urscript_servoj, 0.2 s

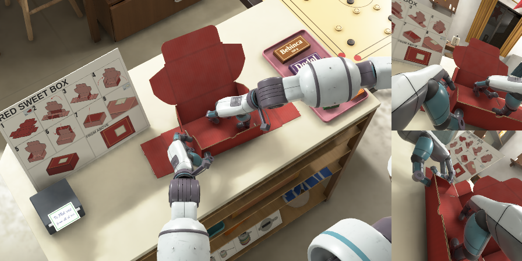R joints 86 34 -86 100 44 -51 30, 721 20 10, 8 -5 -100, 72 70 3, 35, tips 23 21 139, 23 99 142, 8 54 93. L joints 32 45 -26 112 44 -36 66, 685 161 45, 19 -77 -61, -97 -24 0, 35, tips 22 -19 140, 23 -96 141, 9 -54 93. Torso joints 486. Base. Camera -32 662 1627, 42 -29 -86, -55 -84 1
servoj([1.5005, 0.6008, -1.4923, 1.7491, 0.7694, -0.8864, 0.5166]) # right
rq_move(180) # right
set_thumb([0.023, 0.021, 0.139]) # right
set_index([0.023, 0.099, 0.142]) # right
set_middle([0.008, 0.054, 0.093]) # right
servoj([0.5589, 0.7848, -0.4483, 1.9524, 0.7645, -0.6332, 1.1584]) # left
rq_move(179) # left
set_thumb([0.022, -0.019, 0.140]) # left
set_index([0.023, -0.096, 0.141]) # left
set_middle([0.009, -0.054, 0.093]) # left
set_torso([0.486])
set_base([0.000, 0.000, 0.0000])

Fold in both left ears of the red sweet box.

servoj([1.4908, 0.5893, -1.5043, 1.7229, 0.7719, -0.8830, 0.5093]) # right
rq_move(165) # right
set_thumb([0.026, 0.017, 0.141]) # right
set_index([0.023, 0.103, 0.144]) # right
servoj([0.5611, 0.7801, -0.4470, 1.9523, 0.7597, -0.6391, 1.1637]) # left
rq_move(184) # left
set_thumb([0.025, -0.021, 0.139]) # left
set_torso([0.485])
set_base([0.000, 0.000, 0.0001])
